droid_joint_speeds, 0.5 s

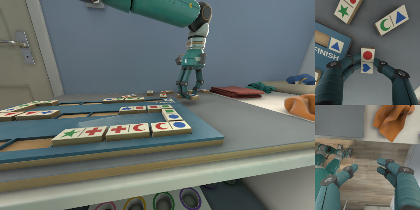R joints 126 120 -65 125 -60 107 -73, 335 -389 217, -1 0 -100, 37 -93 0, 44, tips 0 -31 146, 12 30 146, -12 30 147. L joints 130 23 -88 59 -78 85 11, 579 -73 51, 2 2 -100, 61 -80 0, 25, tips 0 21 145, 12 -21 147, -12 -21 147. Torso joints 320. Base. Head 6 17. Camera 181 9 126, 95 10 -30, 10 -99 0

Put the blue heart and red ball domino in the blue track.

[0.00, 0.00, 0.00, 0.00, 0.00, 0.00, 0.00, 0.65, 0.000, 0.000, 0.000, 0.000, 0.000, 0.000, 0.000, 0.000, 0.000, 0.08, 0.76, -0.07, 1.18, 0.07, -0.12, 1.31, 0.92, 0.000, -0.003, -0.001, 0.000, 0.002, 0.000, 0.000, 0.002, 0.000, 0.000, 0.000, 0.000, 0.000, 0.00, 0.00]
